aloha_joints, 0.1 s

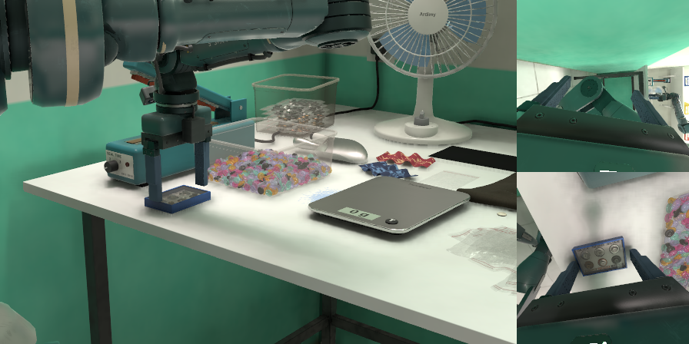R joints 46 93 -62 124 -98 75 1, 312 -398 779, 0 0 -100, 54 -84 0, 93. L joints -10 46 -102 47 64 95 57, 78 344 512, 80 -57 -18, -8 -41 91, 110. Torso joints 284. Base. Camera -788 -144 1125, 91 -32 -28, -33 -94 0
[-0.174, 0.811, -1.788, 0.815, 1.110, 1.663, 0.998, 1.00, 0.806, 1.623, -1.089, 2.173, -1.706, 1.314, 0.011, 0.85, 0.284, 0.000, 0.000, 0.000]

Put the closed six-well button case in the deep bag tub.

[-0.173, 0.809, -1.788, 0.812, 1.110, 1.663, 0.999, 1.00, 0.806, 1.623, -1.088, 2.173, -1.707, 1.314, 0.012, 0.90, 0.284, 0.000, 0.000, 0.000]
